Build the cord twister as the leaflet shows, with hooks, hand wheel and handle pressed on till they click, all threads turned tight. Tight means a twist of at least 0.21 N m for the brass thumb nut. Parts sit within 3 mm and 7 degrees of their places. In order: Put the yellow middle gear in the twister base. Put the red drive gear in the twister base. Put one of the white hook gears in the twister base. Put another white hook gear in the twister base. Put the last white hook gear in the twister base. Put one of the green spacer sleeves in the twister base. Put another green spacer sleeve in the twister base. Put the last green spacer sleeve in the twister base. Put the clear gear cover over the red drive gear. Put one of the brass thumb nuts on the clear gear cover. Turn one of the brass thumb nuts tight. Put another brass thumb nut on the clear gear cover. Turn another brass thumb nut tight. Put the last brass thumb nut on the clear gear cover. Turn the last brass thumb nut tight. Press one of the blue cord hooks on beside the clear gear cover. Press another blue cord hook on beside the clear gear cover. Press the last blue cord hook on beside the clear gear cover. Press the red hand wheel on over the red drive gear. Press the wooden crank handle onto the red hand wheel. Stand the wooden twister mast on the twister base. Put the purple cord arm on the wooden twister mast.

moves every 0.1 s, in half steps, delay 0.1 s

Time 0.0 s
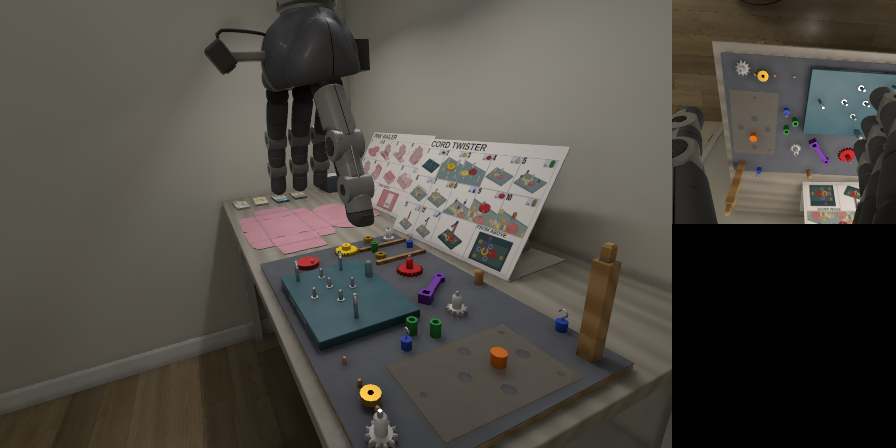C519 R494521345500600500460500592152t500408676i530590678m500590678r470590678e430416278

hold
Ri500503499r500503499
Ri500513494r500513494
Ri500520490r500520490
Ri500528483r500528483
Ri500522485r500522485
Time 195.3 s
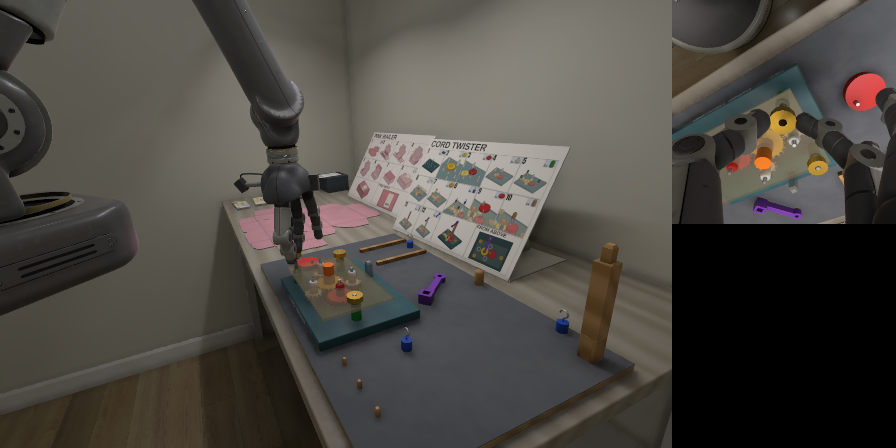C519 R473566412500600500517500599023t500474676i530595676m500521678r470594676e433411382

R499512498
R500512500
R500510500
R500512500
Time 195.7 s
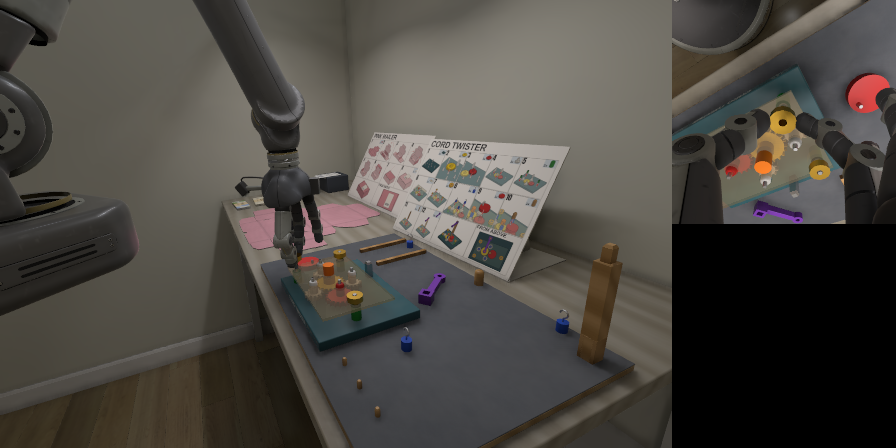C519 R473568412500600500517500599023t500474676i530595676m500521678r470594676e434413384

R500516500
hold
R500502500
hold
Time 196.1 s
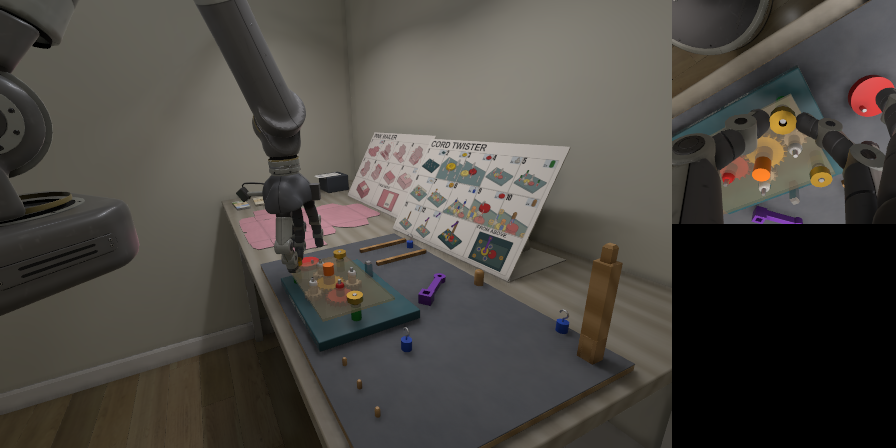C519 R473571412500600500517500599023t500474676i530595676m500521678r470594676e436414385

hold
Rt500508498i500501500m500488496r500501500
R500500500500508500500t500509497m500486495
R500502500500544500500t500510497i500499500
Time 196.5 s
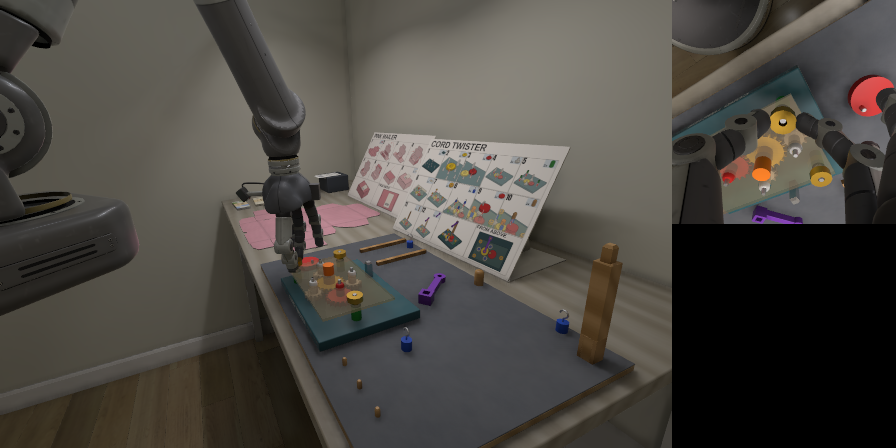C519 R473571412500600500517500598023t500475676i530596676m500521678r470595676e436414385

R500502500498576501500t500507498i500499500m500489497
R500500500498558501500t500502499m500496499
R500500500500514500500t500499500i500501500m500501500
R500502500500458500500t500498500m500502500
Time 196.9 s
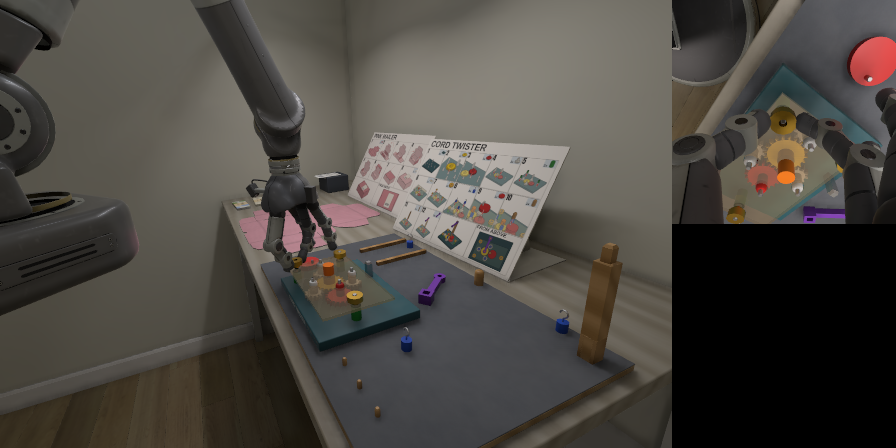C519 R473571412499600500554501584023t500474675i530595676m500521678r470595676e434414388

R500502500500416500500t500497500m500503500
R500500500500398500500
R500498500500396500500i500504498m500503500r500503498
R500500500500396500500i500516491r500515492
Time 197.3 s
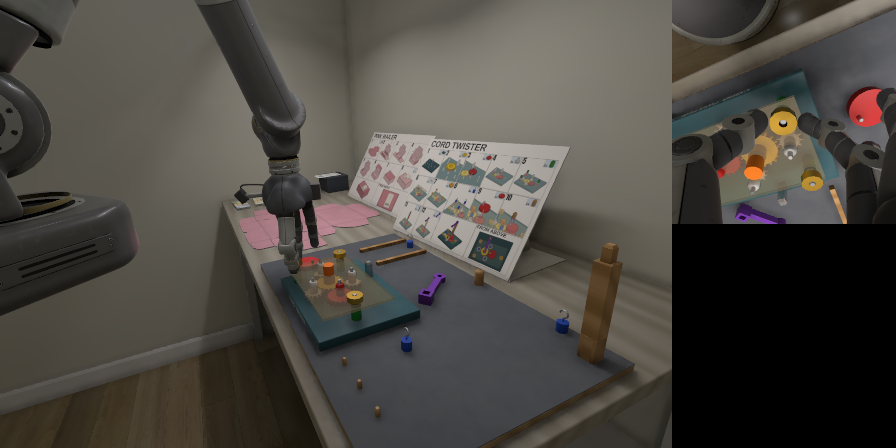C519 R473571412500600499494501600029t500472676i530596676m500524678r470595676e437414385

R500500500500396500500i500520488r500517491e517500478
R500500500500396500500i500519487r500521487
R498500501500396500500i500514489r500515489
R499500498500396500500i500510492r500511491
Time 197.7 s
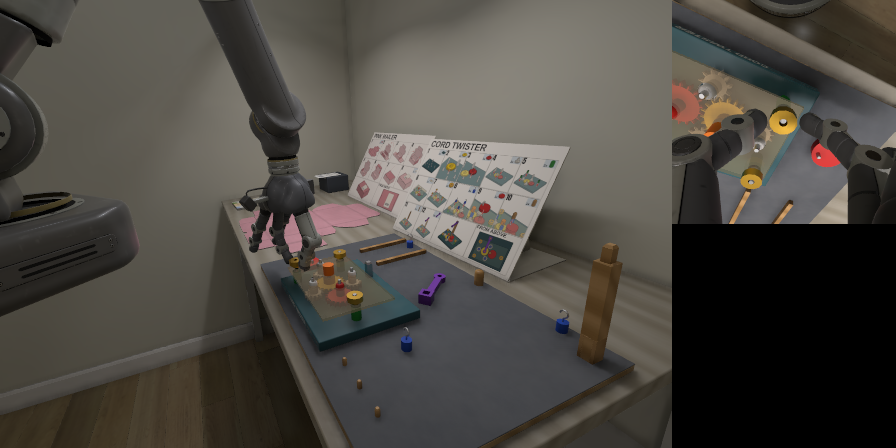C519 R473571412500600499424501564032t500471676i530616664m500526678r470616664e441414379

R499500498500398500500
R500500500500398500500r500503497
R500500500501404502500t500504500i500501499m500496500r500502498
R500500500501440502500m500495500
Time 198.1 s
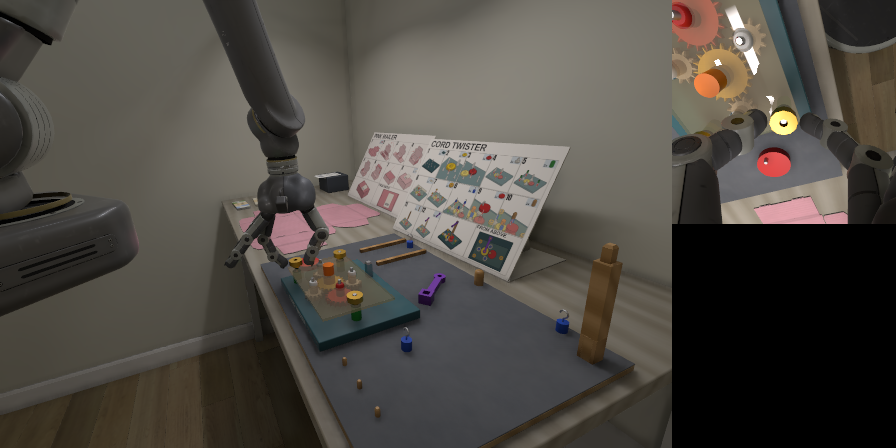C519 R473571412501600500400501491032t500471676i530624657m500526678r470623658e446415374

R500500500500480500500t500504500
Rt500501500m500498499
R500500500500510500500t500503499i500498502m500494498r500498502
R500500500500546500500t500506498i500493506m500489496r500495505
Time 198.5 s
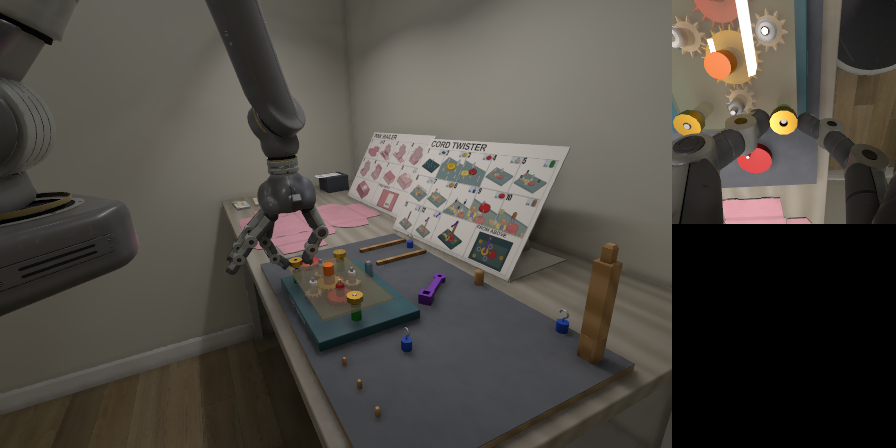C519 R473571412500600500403500474025t500474676i530624657m500523678r470624657e448415371

R500500500500584500500t500508497m500486495r500493506
R500500500500602500500i500492506r500492506e475494530
R501500502500604500500t500509497i500492506m500486495r500492506
R501500502500604500500i500492506r500492506
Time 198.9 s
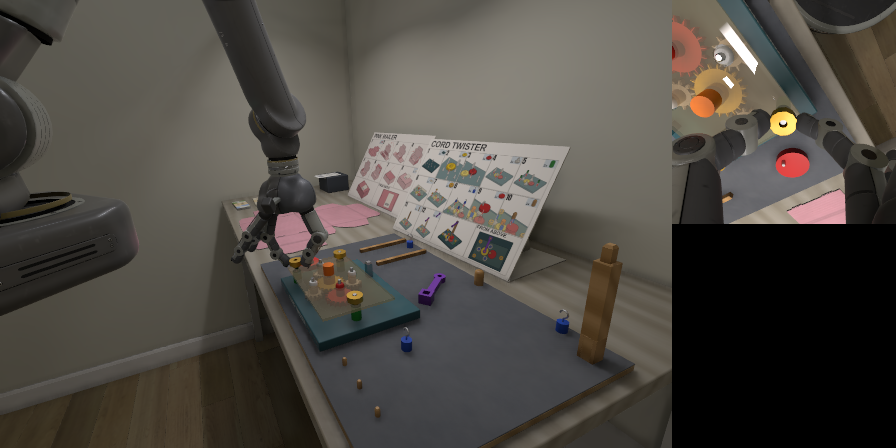C519 R473571412500600500407500536022t500475675i530616664m500521677r470616664e445414376

R500500500500604500500i500492505m500487496r500492505
R500500500500602500500i500492505r500492505
R502498499500602500500i500492505r500492505
R500498500500604500500i500492505r500492505
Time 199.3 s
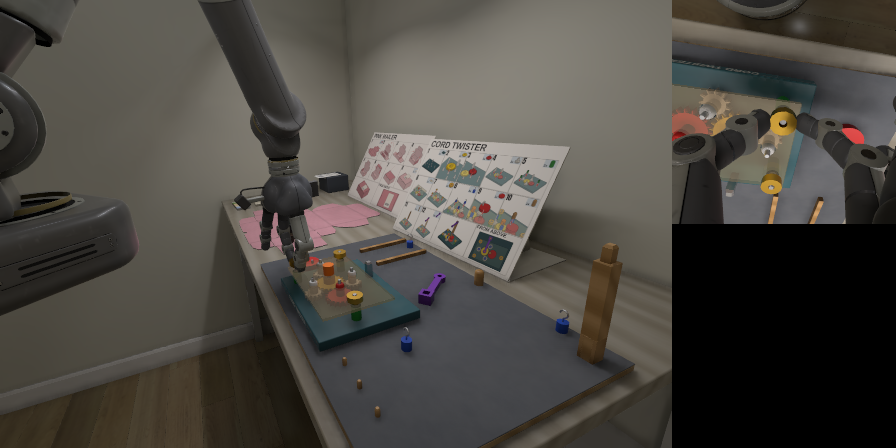C519 R473571412500600500461500592022t500475675i530607670m500521678r470607670e440414381

R500500500500604500500i500492504r500492505
R502500499500602500500
R500500500500596500500t500507498i500498501m500490497r500497501
R500500500500560500500t500502499i500502499m500497499r500502499
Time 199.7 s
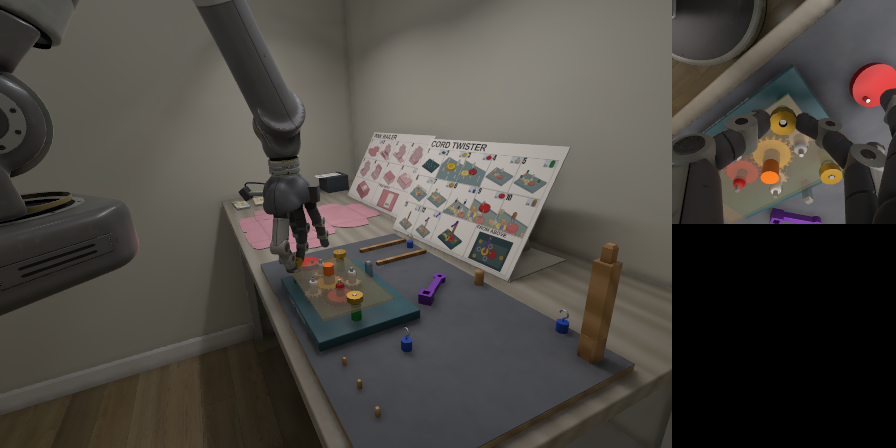C519 R473571412500600500539500592022t500475675i530598675m500521678r470599675e436414386

R500498500498514501500t500499500i500504498m500501500r500504498
R500500500498458501500t500498500i500503499m500502500
R500500500500414500500t500497500m500502500
R500500500500398500500t500498500
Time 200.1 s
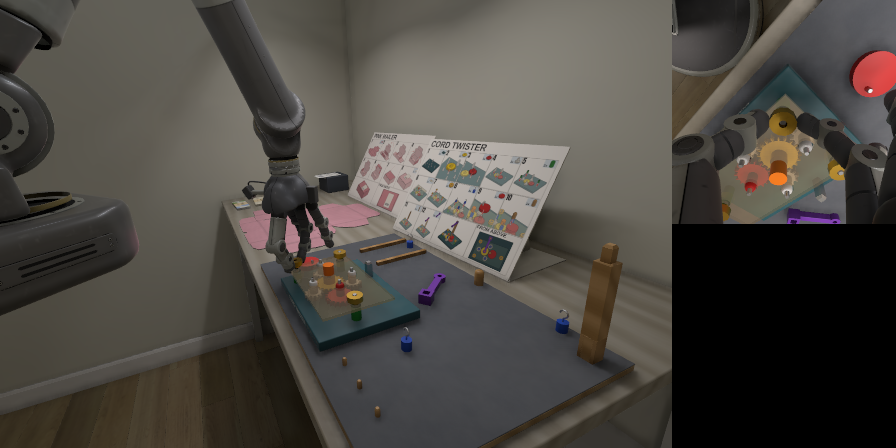C519 R473571412499600500534501594026t500473675i530602673m500523678r470602674e435414387

R500500500500396500500
R500500500500396500500t500501500i500502498m500502500r500503498
R500500500500396500500t500500501i500512492r500512492e517498478
R500500500500396500500i500515490m500502500r500514490
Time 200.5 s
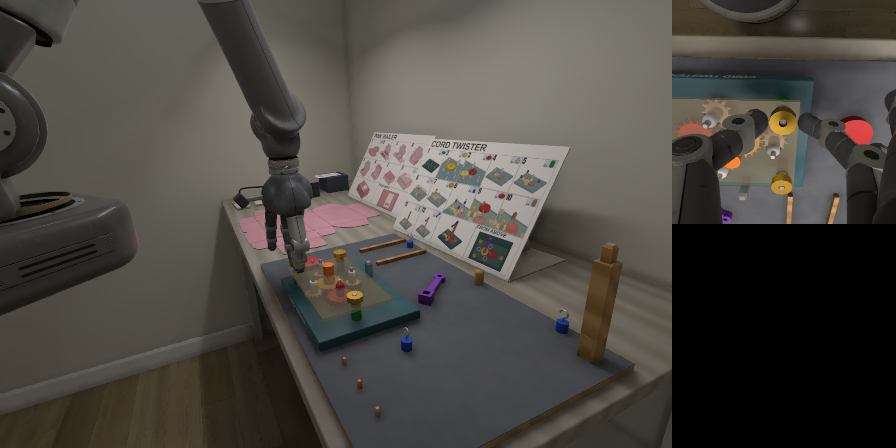C519 R473571412500600499455501589029t500472675i530603673m500525678r470603672e440414382

R498500501500396500500t500499500i500516489r500515489
R499500498500396500500i500512491m500501500r500512491
R499500498500398500500i500508493r500508494
R500500500500398500500r500505496
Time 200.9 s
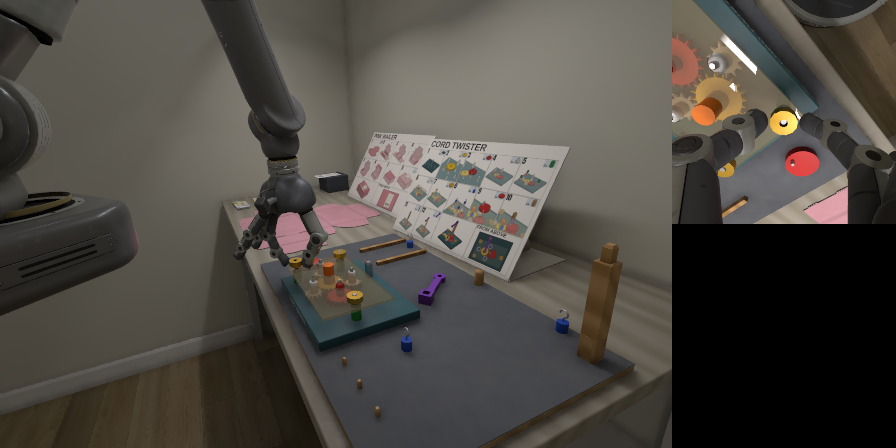C519 R473571412500600499404501530031t500472676i530621660m500526678r470621660e444414377

R500500500500404500500t500504500i500503497m500496500
R499500498501440502500m500495500
R499500498501478502500t500504500i500501499r500501499
R500500500500498500500t500501500i500500501m500497499
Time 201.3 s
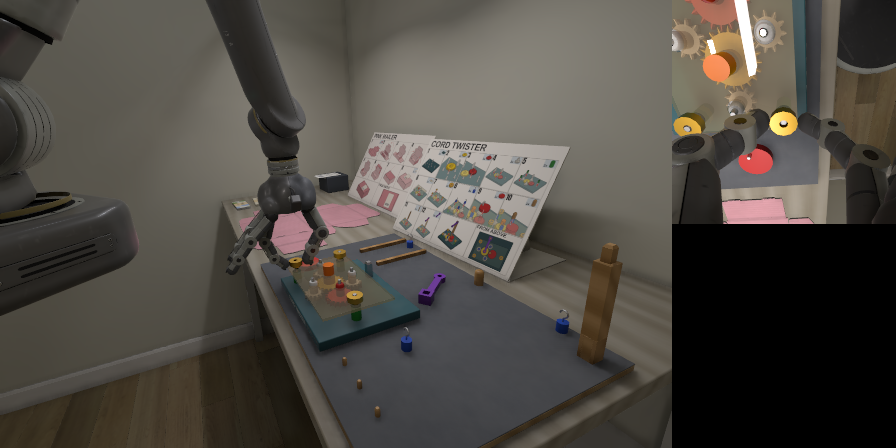C519 R473571412500600500404500473026t500474676i530624657m500523678r470624658e448415371

R500500500500510500500t500504498i500496504m500492497r500496503
R500500500500548500500t500508497i500493506m500487495r500493506
R501500502500586500500t500509497i500493506m500486495r500492506
R499500502500602500500i500492506r500492506e474496533
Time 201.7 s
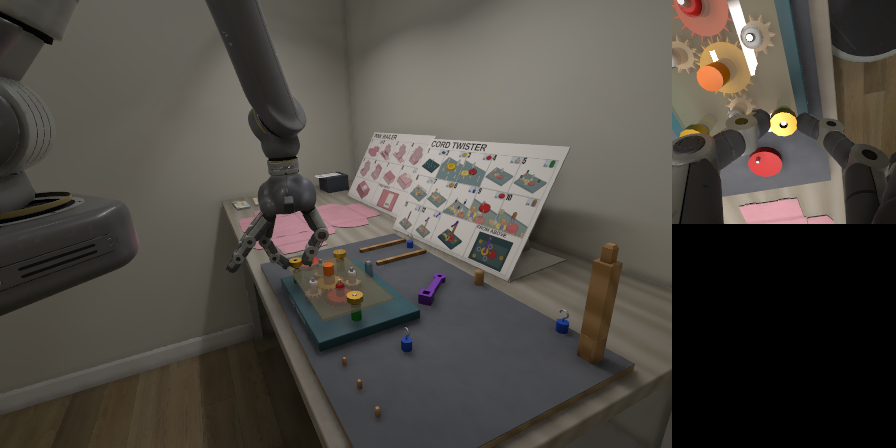C519 R473571412500600500400500497023t500476675i530620661m500522677r470620661e448415372

R501500502500604500500i500492506r500492506
R501498502500604500500t500508498i500492506r500492505
R501498502500604500500i500492505r500492505
R501500502500602500500i500492505r500492505
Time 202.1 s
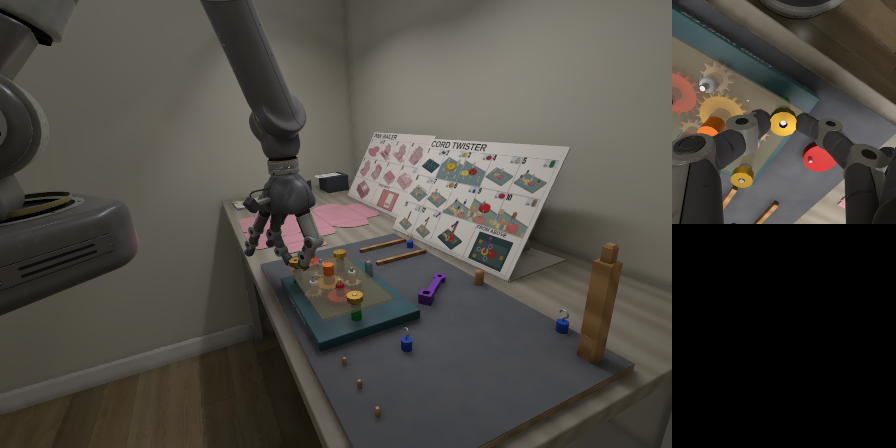C519 R473571412500600500429500570022t500475675i530611668m500521677r470610668e442414378

R502500501500602500500i500492505r500492505
R502498501500604500500t500509497i500492505r500492505
R502498501500604500500r500491504
R502500499500602500500
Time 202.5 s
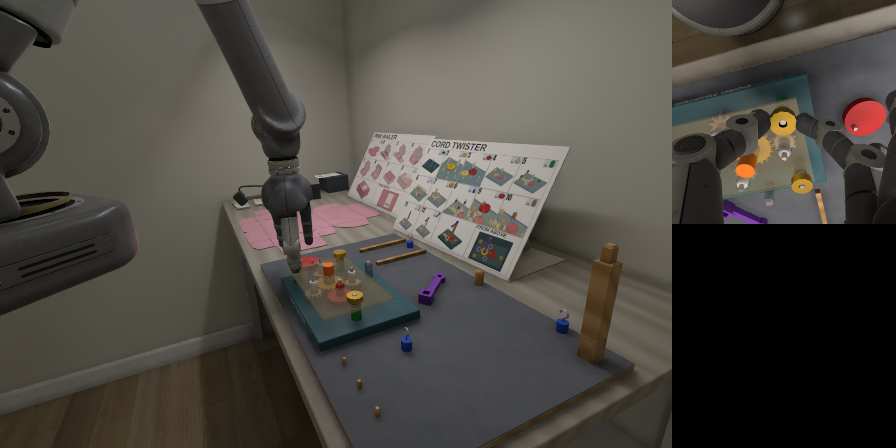C519 R473571412500600500501500600022t500475675i530601674m500521677r470600674e438414384

R502500499500596500500t500507498i500499500m500491497r500498501
R502500499500560500500t500502499i500501499m500497499r500503499
R500500500500520500500t500499500i500502499m500501500r500504498
Rt500498500m500502500r500503499
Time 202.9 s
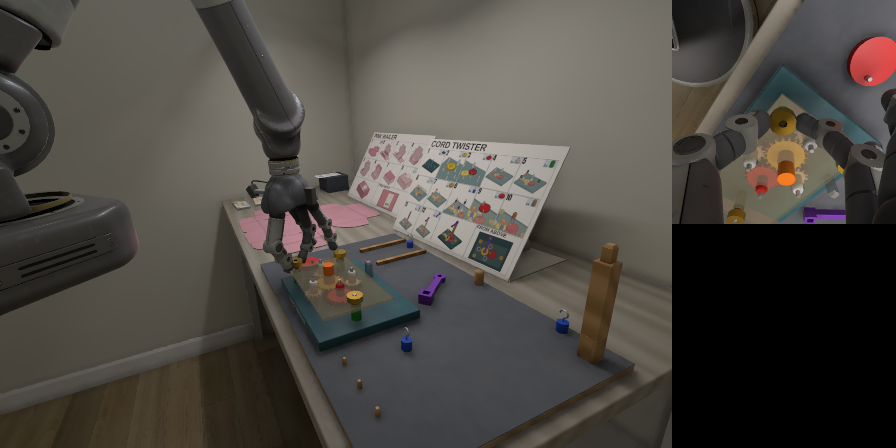C519 R473571412500600500554500584023t500475675i530600674m500521677r470598675e434414388

R500500500t500498500m500503500
R500500500500500500500m500502500
Rt500499500
R500500500500492500500
R500500500498454501500
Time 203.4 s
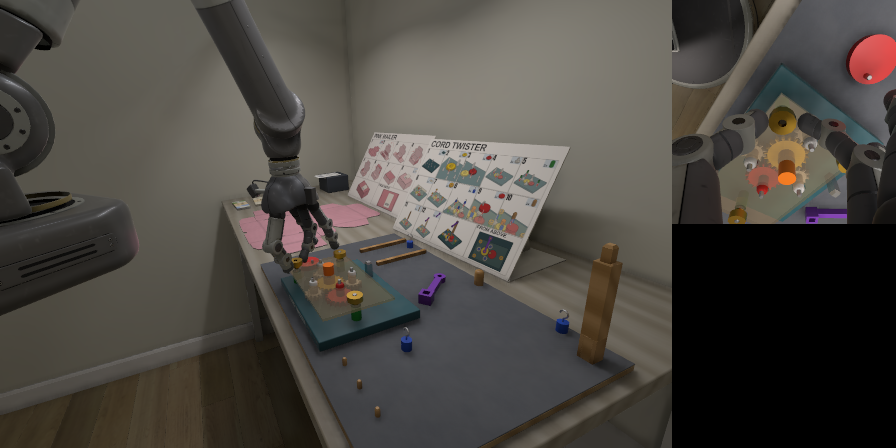C519 R473571412500600500554500584028t500472676i530601674m500524678r470600674e434414388

R500500500500416500500i500511493m500502500r500512493
R500500500500400500500i500513491r500514491
R500498500500396500500
R498498501500396500500i500510493r500510493
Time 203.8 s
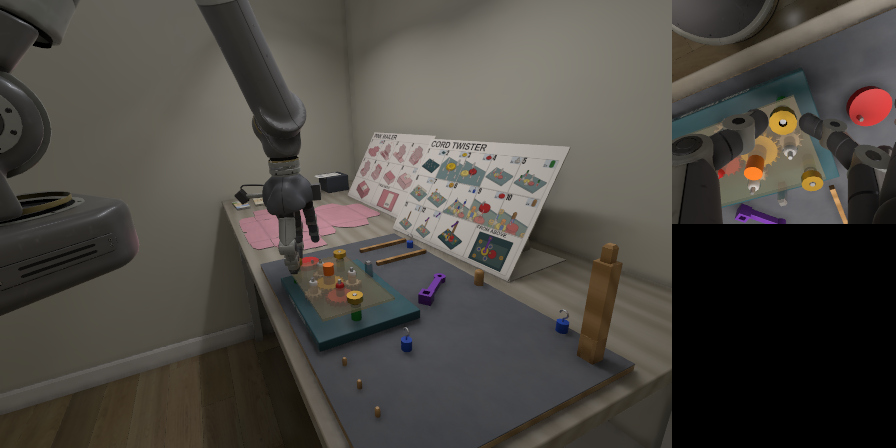C519 R473571412500600500494500600030t500472676i530611668m500526678r470611668e437414385

R499500498500396500500t500499500i500509493r500509493e515500481
R499500498500396500500i500508494r500507494
R498500501500396500500i500505495r500504496
R500500500500398500500i500504497
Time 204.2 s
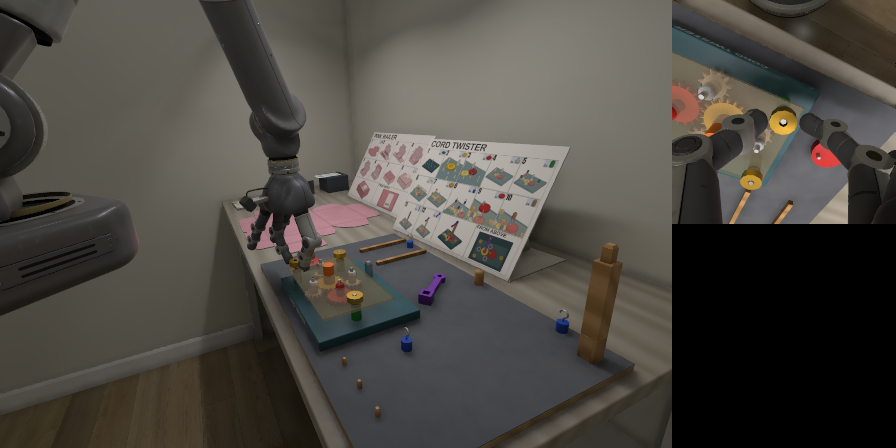C519 R473571412500600500424500564031t500471676i530622660m500526678r470618663e441414380

R499500498500398500500r500509492
R500500500500396500500
R500500500500404500500t500504500m500497500r500506495
R500500500500440500500m500496500
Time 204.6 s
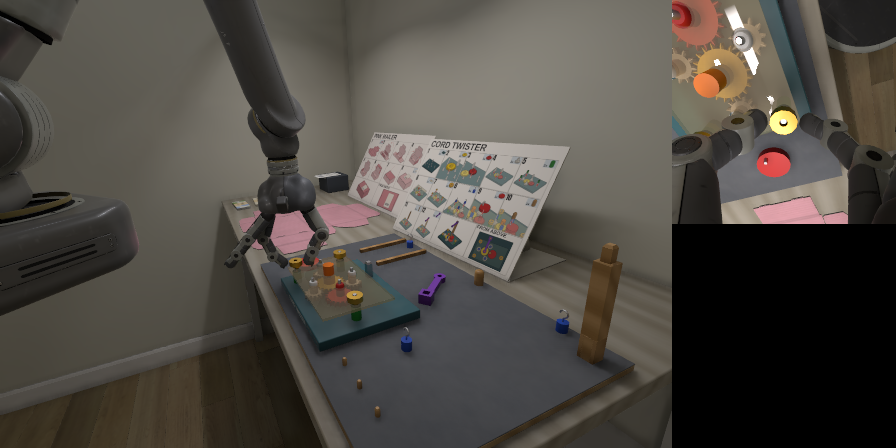C519 R473571412500600500400500491031t500471676i530624657m500526678r470623658e446415374

R499500498500480500500t500505500r500501499
Rt500501500m500499500
R500500500500510500500t500504499i500498501m500494498r500498502
R500502500500546500500t500507497i500494505m500488496r500494505
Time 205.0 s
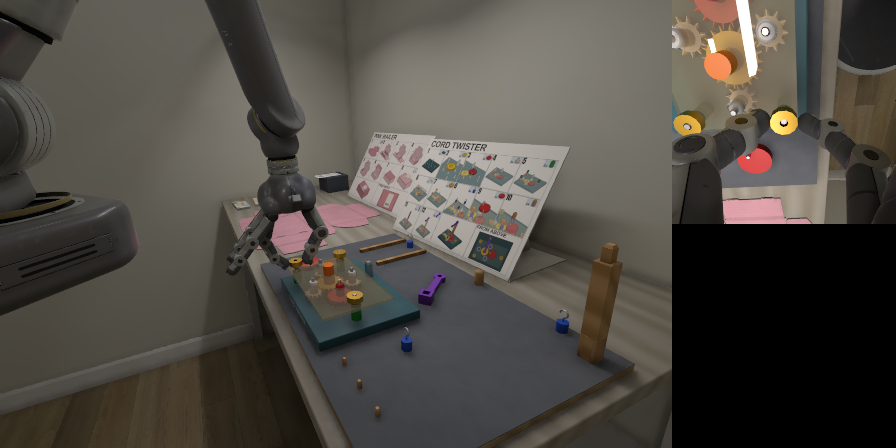C519 R473571412501600500403500474026t500474676i530624657m500523678r470625657e448415372

R500502500500586500500t500508497i500493506m500487495r500493506
R501500502500602500500t500509497i500492506m500486496r500492506
R501500502500604500500i500492506m500487496r500492506
R500500500500604500500i500492506r500492506
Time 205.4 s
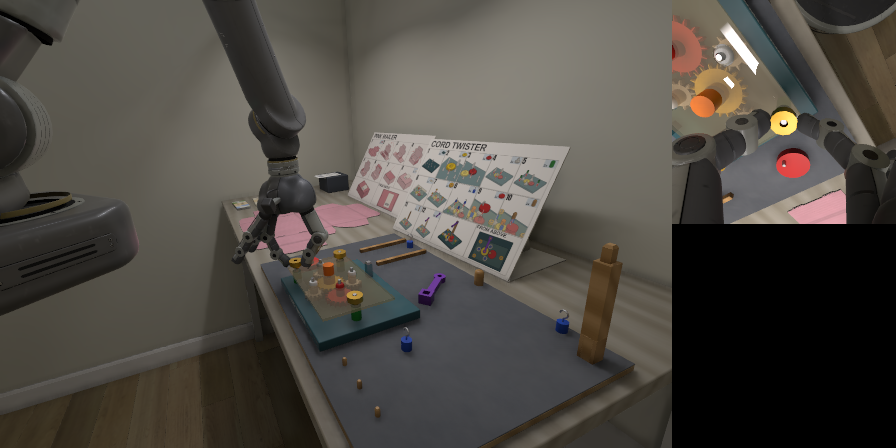C519 R473571412500600499407500536023t500476675i530616664m500522677r470616664e445415376

R500500500500604500500i500492505r500492505
R500500500500602500500i500492505r500492505
R501500502500602500500i500492505r500492505e475500528
R501500502500604500500i500492505r500492505
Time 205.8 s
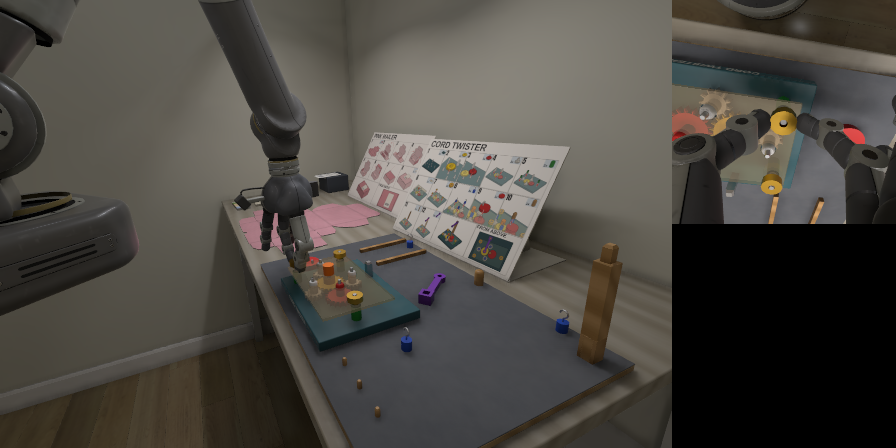C519 R473571412500600500461500592023t500475675i530606671m500522677r470607670e441414381

R501498502500604500500i500493504r500493504
R502500499500602500500
R502500499500594500500t500507498i500499500m500491497r500499501
R501500502500560500500t500502499i500502499m500497499r500501499
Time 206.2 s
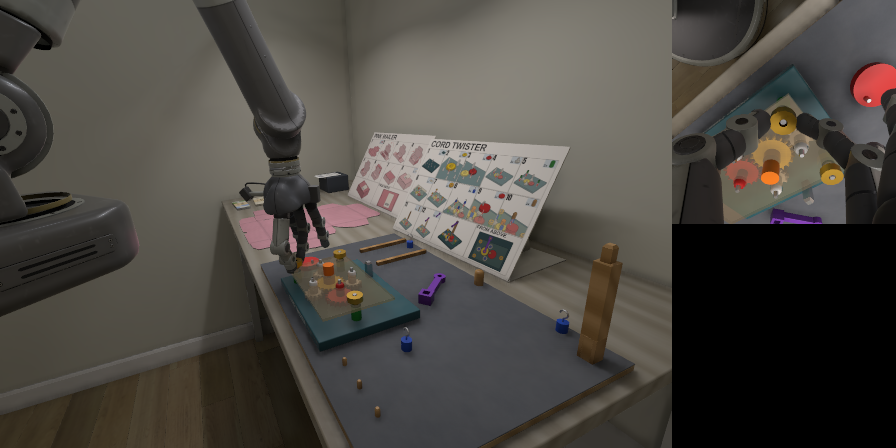C519 R473571412499600500538500592023t500475675i530599675m500521677r470599675e436415386

R501500502500514500500t500499500m500501500r500502499
R500500500500458500500t500498500m500502500
R500500500500416500500m500502500
R500500500499398498500t500499500
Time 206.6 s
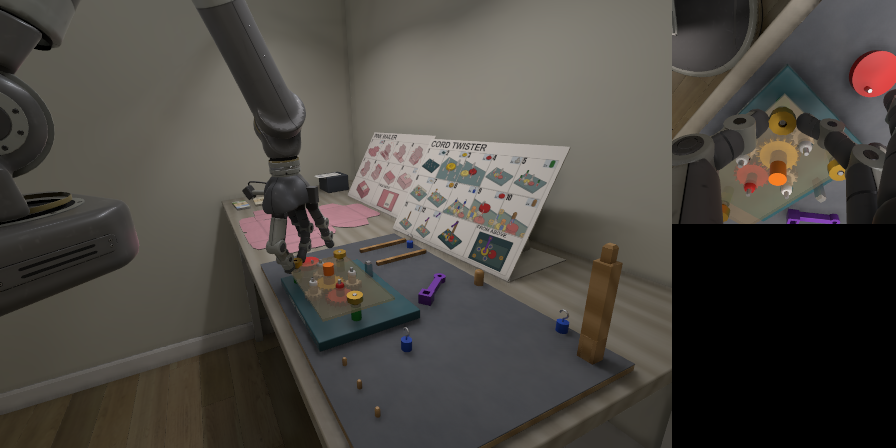C519 R473571412499600500534500594026t500473676i530601674m500523677r470602674e435415387

R500500500500394500500
R498500501500396500500
R499500498500396500500i500502499m500501500r500502499
R499498498500396500500i500504498r500504497e517500480
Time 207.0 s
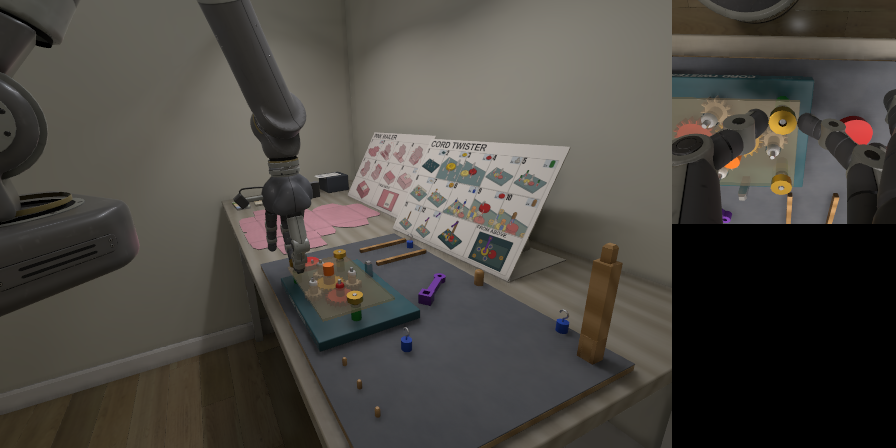C519 R473571412500600500455500589028t500472676i530601674m500524677r470602673e440414382

R500500500500398500500i500508495m500501500r500508495
R500500500500398500500i500513491m500502500r500514491
R499500498500396500500t500499500i500513491r500515489
R499500498500396500500i500513490r500512491
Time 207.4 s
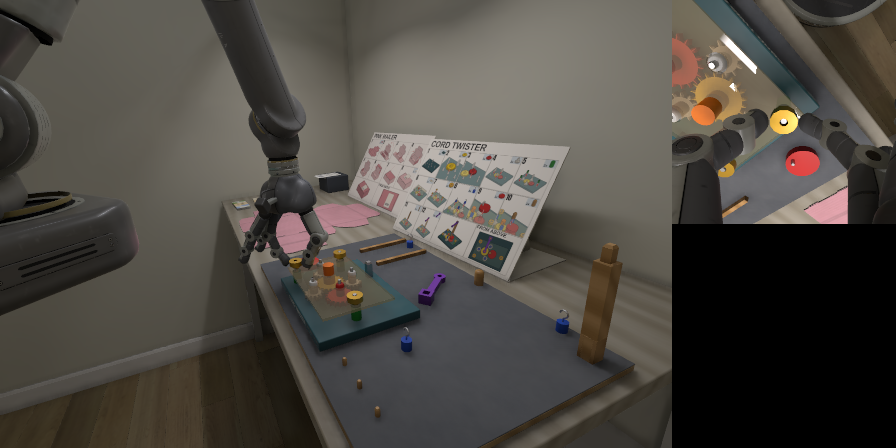C519 R473571412500600500405500530030t500472676i530611667m500525677r470614666e444414377

R500500500500404500500t500504500i500511491m500497500r500508493
R500500500500440500500m500496501
hold
Rt500501500m500499500
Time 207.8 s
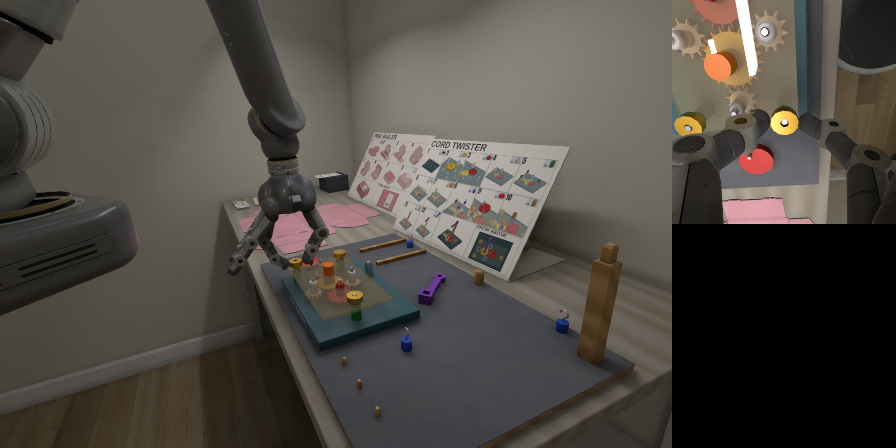C519 R473571412501600500404501473026t500475676i530624658m500524678r470622659e448415372

R500500500500510500500t500503499i500498502m500494498r500501499
R500502500500546500500t500507498i500493506m500489496r500497503
R500502500500584500500t500509497m500487495r500492506
R501500502500602500500i500492506r500491507
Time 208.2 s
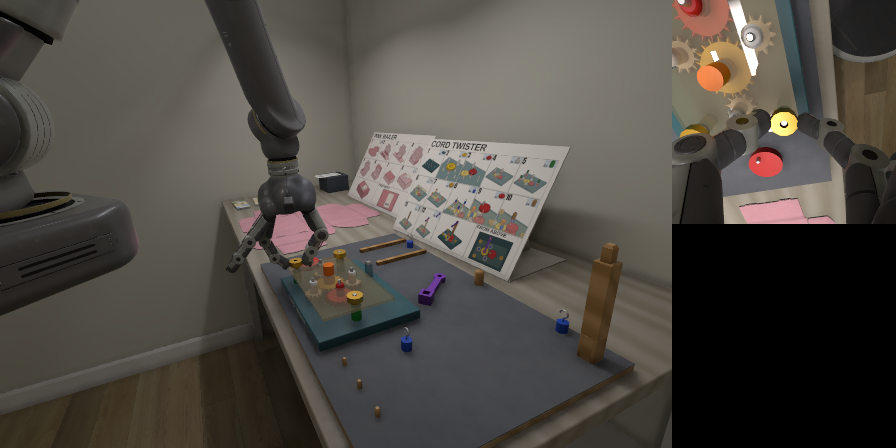C519 R473571412500600500400500497023t500476675i530621661m500522677r470620661e447415373

R501500502500604500500t500510497i500492506m500487496r500492506
R501500502500604500500i500492506r500492505
R501498502500604500500i500492505r500492505
R501498502500602500500t500509497i500492505r500492505
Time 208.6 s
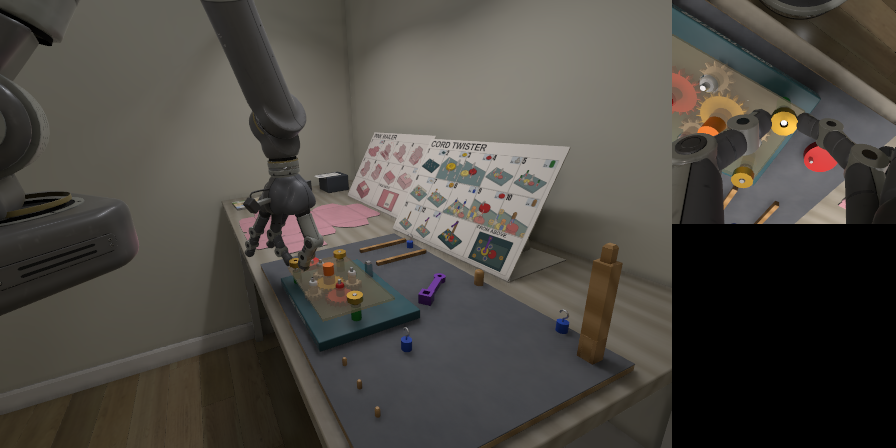C519 R473571412500600499429500570022t500476675i530611668m500522677r470609669e443414378

R501500502500602500500i500492505r500492505e475500530
R501500502500604500500i500492505
R501500502500604500500
R502500501500602500500
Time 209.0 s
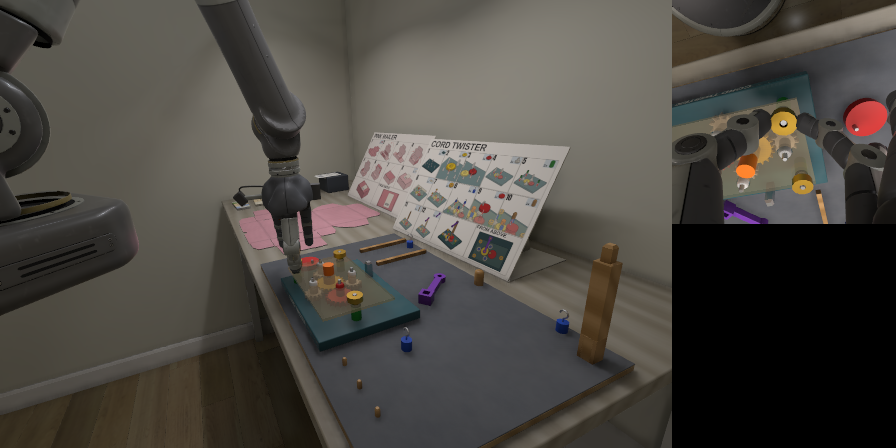C519 R473571412500600500501500600022t500476675i530602674m500521677r470601674e438414384

R502500501500596500500t500507498m500491497
R502500501500560500500t500502499i500501499m500497499
R502500501500520500500t500499500i500502499m500501500r500501500
R502500499499502498500t500498500m500502500
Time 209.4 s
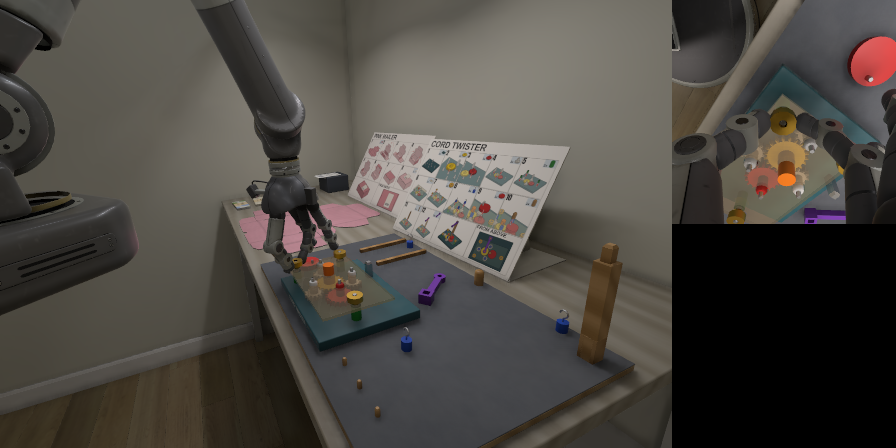C519 R473571412499600500555500584023t500475676i530600674m500521678r470600675e434415389

R500500500t500498500m500504500
R500500500500498500500m500503500r500499500
Rr500500499
Rr500500499
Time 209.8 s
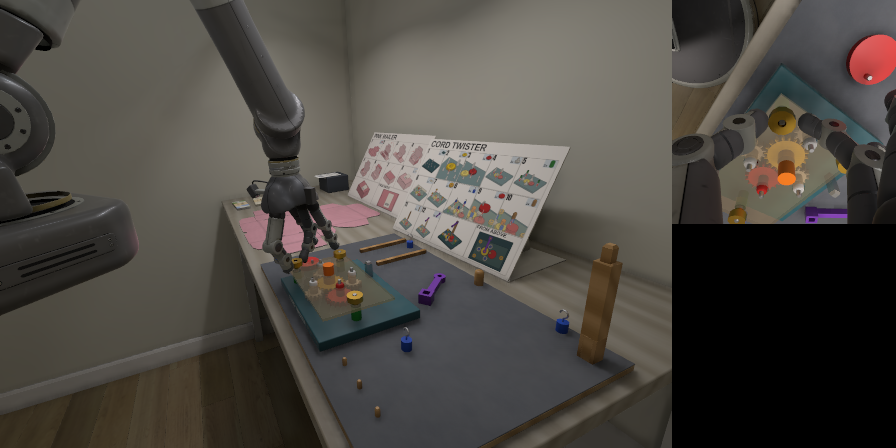C519 R473571412500600500555500584029t500472676i530602674m500525678r470600675e434415389

R500500500500492500500
R498500501500456500500
R499500498500416500500
R499500498500398500500
